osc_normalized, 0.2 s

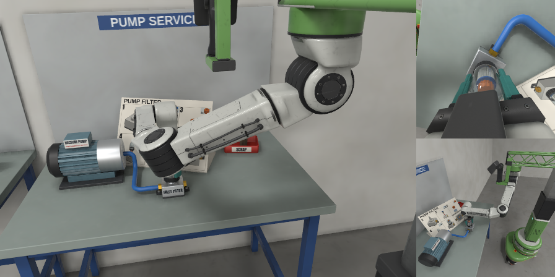R 712 321 941, 0 0 -100, 77 64 0, 58. Base. Camera -266 331 1508, 90 -14 -42, -16 -99 -3

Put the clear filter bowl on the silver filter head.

[0.000, 0.000, 0.000, -0.002, -0.002, -0.647, -0.02, 0.000, 0.000, 0.000]
